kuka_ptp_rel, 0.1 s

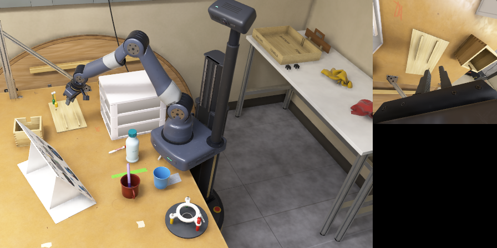R joints 51 41 82 -13 33 25, 402 -466 178, 17 -40 -90, 92 38 0, 23. Torso joints 489. Base. Camera 1075 1097 1407, -54 -56 -63, -76 64 9

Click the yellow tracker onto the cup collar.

PTP_REL {A1 1.80, A2 2.82, A3 -4.51, A4 0.80, A5 1.48, A6 -1.30}
GRIP(22.8)
